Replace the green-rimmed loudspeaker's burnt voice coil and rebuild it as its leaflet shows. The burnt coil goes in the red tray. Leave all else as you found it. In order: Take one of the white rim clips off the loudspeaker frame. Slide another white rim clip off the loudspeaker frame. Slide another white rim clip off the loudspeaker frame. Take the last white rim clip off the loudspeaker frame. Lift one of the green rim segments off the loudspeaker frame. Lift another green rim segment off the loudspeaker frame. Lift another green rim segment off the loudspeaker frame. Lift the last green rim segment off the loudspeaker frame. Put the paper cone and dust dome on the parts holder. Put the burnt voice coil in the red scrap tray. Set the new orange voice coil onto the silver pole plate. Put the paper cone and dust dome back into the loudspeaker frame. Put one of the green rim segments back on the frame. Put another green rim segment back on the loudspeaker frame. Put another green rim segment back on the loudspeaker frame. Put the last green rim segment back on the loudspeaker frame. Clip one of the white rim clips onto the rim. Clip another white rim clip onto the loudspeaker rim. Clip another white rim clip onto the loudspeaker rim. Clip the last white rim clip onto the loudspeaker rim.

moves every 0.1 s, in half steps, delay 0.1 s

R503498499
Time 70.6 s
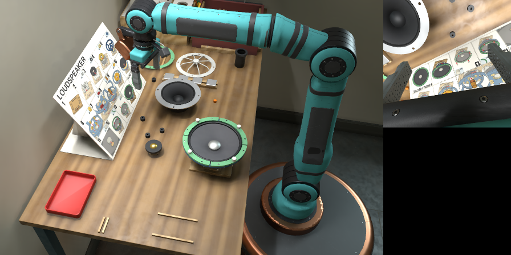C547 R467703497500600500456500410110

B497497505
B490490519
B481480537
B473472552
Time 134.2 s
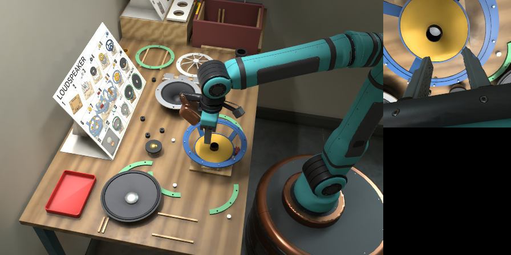C547 R522725451500600500482500402044

R512552507
hold
hold
hold
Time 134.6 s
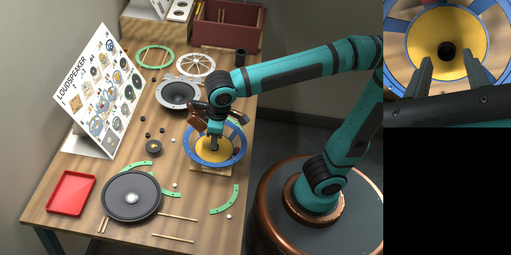C547 R524734453500600500482500402044

R502498501
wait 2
R502516501
R504534502
R504536502
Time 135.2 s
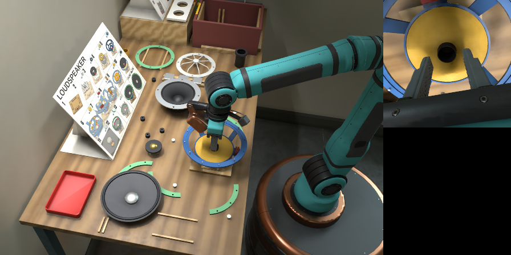C547 R524736453500600500482500402044

R502526501
hold
hold
hold
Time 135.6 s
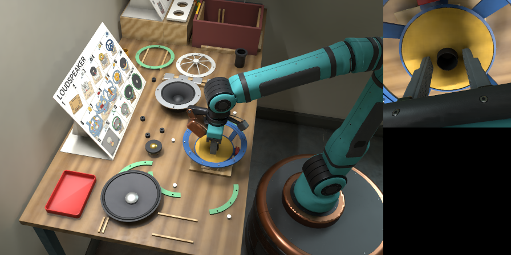C547 R524740453500600500482500402044

R503498499500500500479
hold
hold
R502498501
R502494501
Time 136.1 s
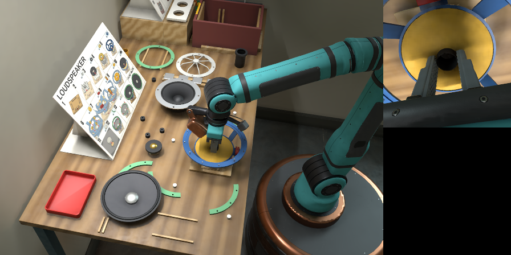C547 R524740453500600500482500402028

R502486501499500502494
R502474501
R502458501
R502444501
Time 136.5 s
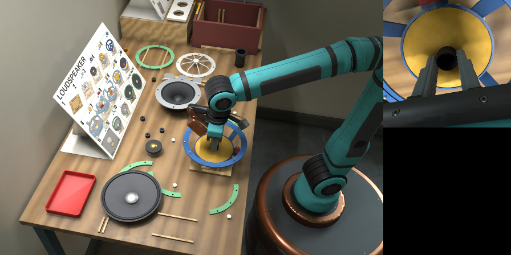C547 R524737453500600500482500402028

R503434499
R500422500
R495406497
R472400489
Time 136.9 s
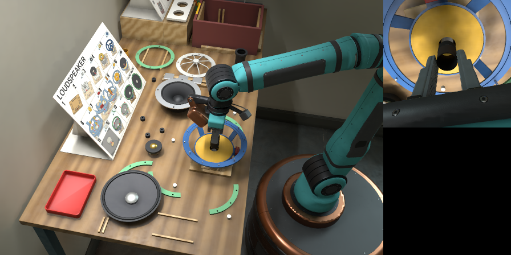C547 R524724453499600500482500402028

R439408478
R406434467
R382464458
R372488454
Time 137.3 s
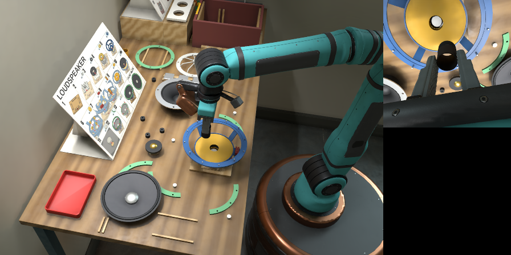C547 R511712448500600500482500402028

R367502452
R367510452
R369516452
R370522453
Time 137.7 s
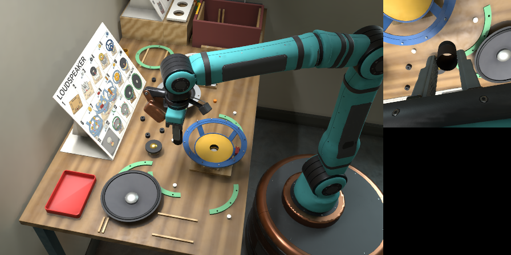C547 R488713440500600500482500402028

R370526453
R370530453
R370530453
R372530454
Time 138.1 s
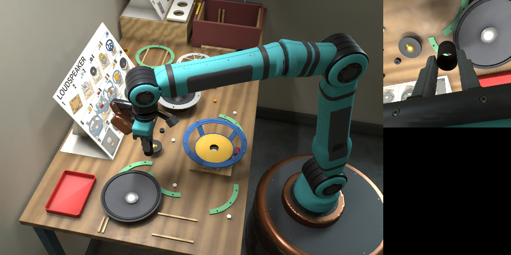C547 R466718432500600500482500402028

R371528456
R371528456
R371528456
R372530454
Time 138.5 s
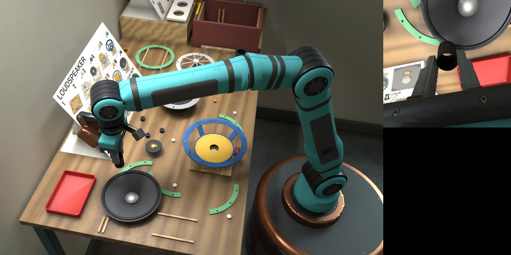C547 R444723424500600500482500402028

R372530454
R372532454
R374536455
R394544464
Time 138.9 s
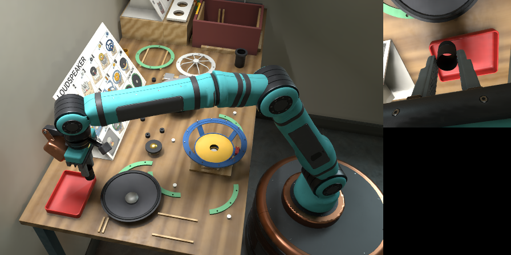C547 R422729416500600500482500402028

R427554475
R461548488
R487528495
R498510499
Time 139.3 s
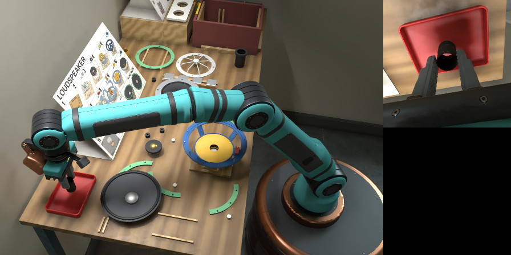C547 R412737412500600500482500402028

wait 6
R504496502
hold
hold
R501508503
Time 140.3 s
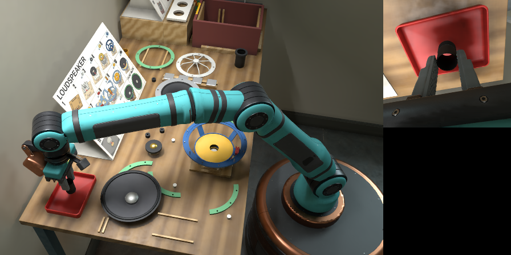C547 R412737412500600500482500402028

R502522501
R502534501
R502536501
R502530501
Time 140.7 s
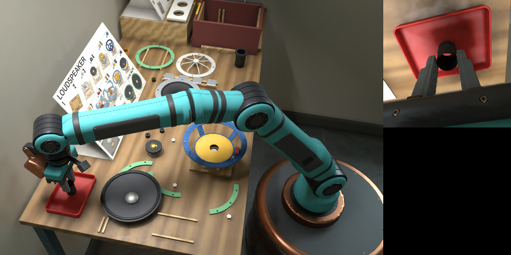C547 R412741412500600500482500402028

R504520502
hold
hold
hold
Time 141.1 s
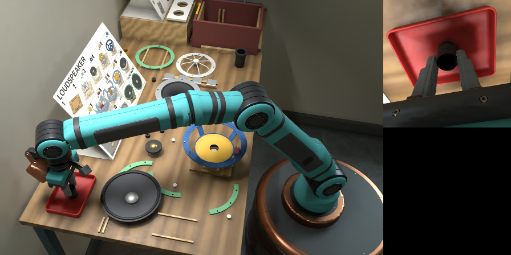C547 R412745412500600500482500402028

hold
R502496501500500500516
hold
hold
hold
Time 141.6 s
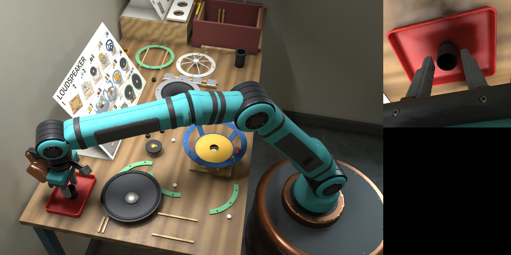C547 R412745412500600500482500402044

R502488501
R502474501
R505450507500502500500
R509424516500504500500
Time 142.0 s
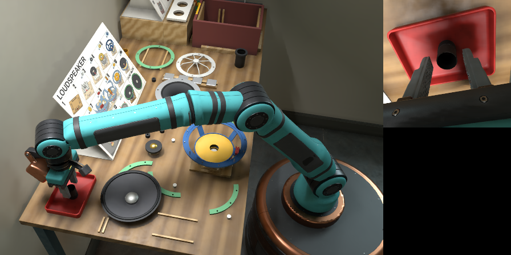C547 R412743412500600500482500402044

R514398528500508500500
R517378539500510500500
R519368545500510500500
R521364548500512500500
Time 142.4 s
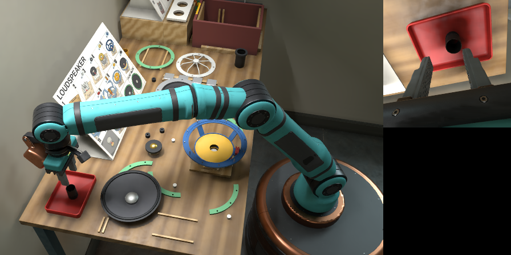C547 R414727417500600500477500403044

R525366555500514500500
R529372564500516500500
R535392581500520500500
R541422603500524500500
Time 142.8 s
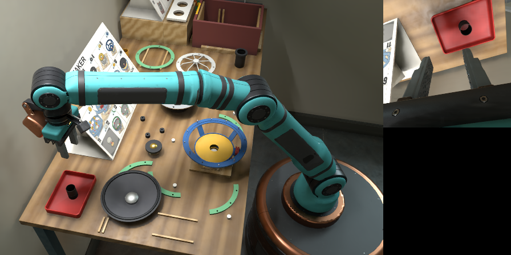C547 R418705426499600500470500405044

R548452620501528498500
R552476629500532500500
R553490632500532500500
R554496635500532500500
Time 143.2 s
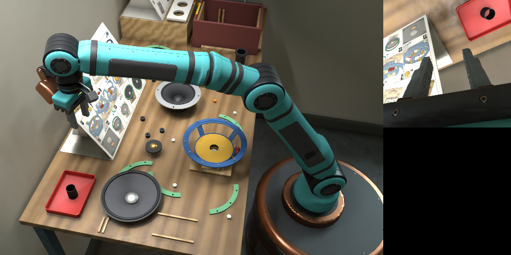C547 R425697446500600500454500411044

R553496636500532500500
R550496637500534500500
R550496637500534500500
R547496638503534499500
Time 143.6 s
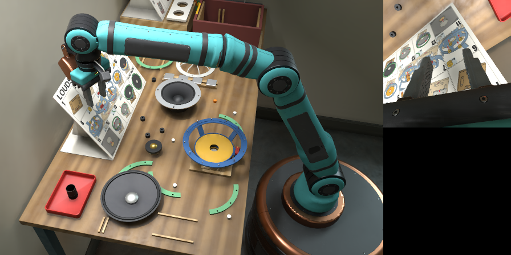C547 R433697468500600499438499421044

R547496638503534499500
R544498639503532499500
R543498638500532500500
R542498640500532500500
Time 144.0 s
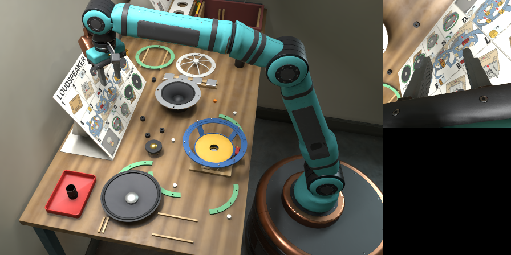C547 R440697491500600500424500435044

R539498640500534500500
R537498639502534501500
R534496640502534501500
R532496641503532499500
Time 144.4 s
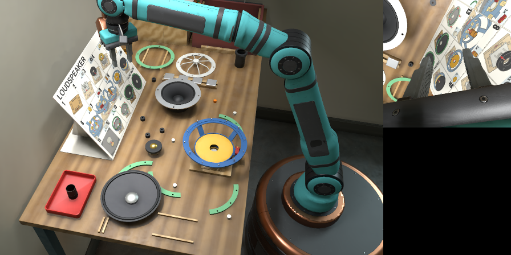C547 R446698515500600499413499451044

R527496641501532498500
R523498641501532498500
R518502640500534500500
R513506642502534501500
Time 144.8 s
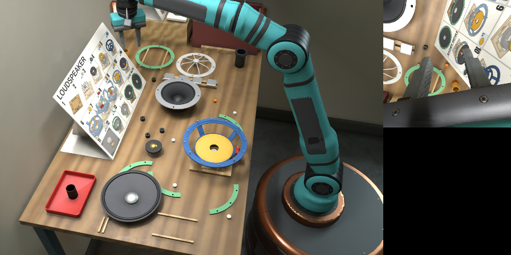C547 R450697539500600499405500468044

R507512641502534501500
R496522639503532499500
R485532635503532499500
R473540631501532498500
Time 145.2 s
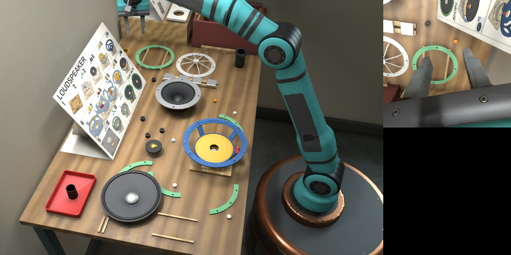C547 R451700563500600499401500488044

R460548622500530500500
R446558610500530500500
R438576587502526501500
R439596565503522499500
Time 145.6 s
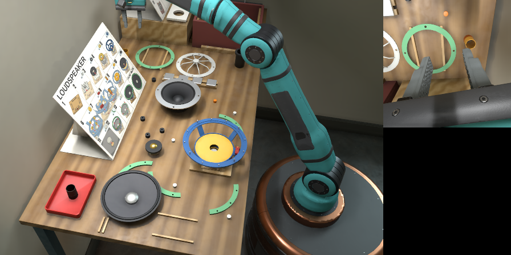C547 R443709583500600499400500505044

R446614543502516501500
R453624527500514500500
R464620516500510500500
R473600508502508501500
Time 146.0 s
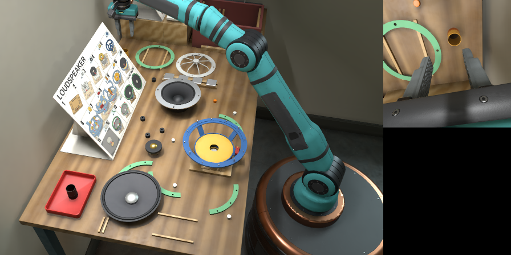C547 R434728591500600499401500516044

R485570503
R493536501
hold
hold
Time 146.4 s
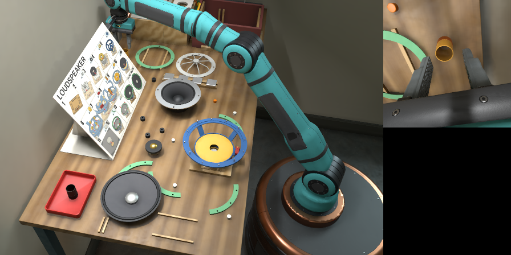C547 R431740592500600500402500518044

hold
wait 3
R501496494
hold
hold
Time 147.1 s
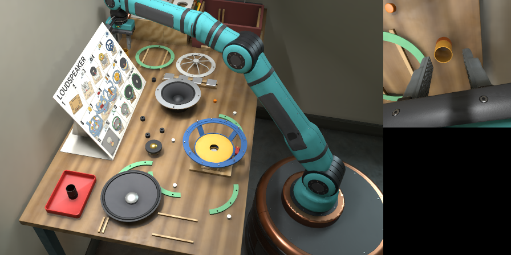C547 R431740592500600500402500518044

hold
hold
R508504498
R514510499
R513522501
